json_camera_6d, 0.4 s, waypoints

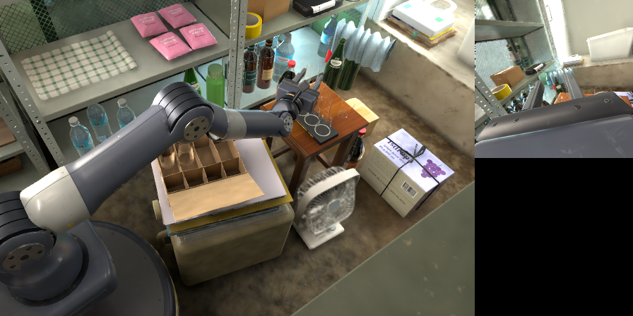R 220 -243 1090, 52 -68 52, 86 43 -29, 44. Base. Camera 1298, 5 -60 -80
{"arm": {"position": [0.220, -0.243, 1.090], "rotation": [0.028, -0.591, -0.806, 0.855, 0.432, -0.287], "gripper": 0.044}, "base": [0.000, 0.000, 0.000]}

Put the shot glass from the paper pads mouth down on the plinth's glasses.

{"arm": {"position": [0.219, -0.243, 1.091], "rotation": [0.027, -0.591, -0.806, 0.855, 0.432, -0.287], "gripper": 0.056}, "base": [0.000, 0.000, 0.000]}
